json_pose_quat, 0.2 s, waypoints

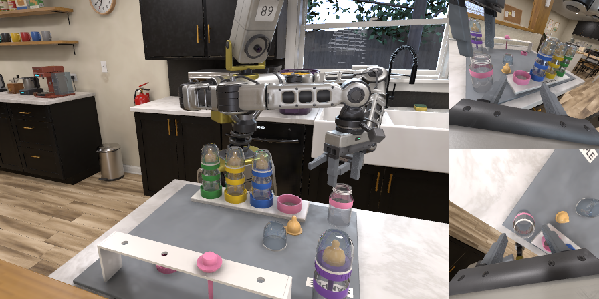R 557 -20 138, 0 0 -100, 4 -100 0, 71. L 435 33 104, 14 -97 -18, -99 -14 0, 68. Base. Camera 1025 -578 450, -85 41 -33, 45 90 -2
{"right": {"position": [0.557, -0.020, 0.138], "rotation": [0.000, 1.000, 0.018, 0.002], "gripper": 0.071}, "left": {"position": [0.435, 0.033, 0.104], "rotation": [0.421, 0.580, -0.502, 0.484], "gripper": 0.068}, "base": [0.000, 0.000, 0.000]}

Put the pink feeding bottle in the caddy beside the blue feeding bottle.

{"right": {"position": [0.558, -0.020, 0.122], "rotation": [0.000, 1.000, 0.017, 0.003]}}
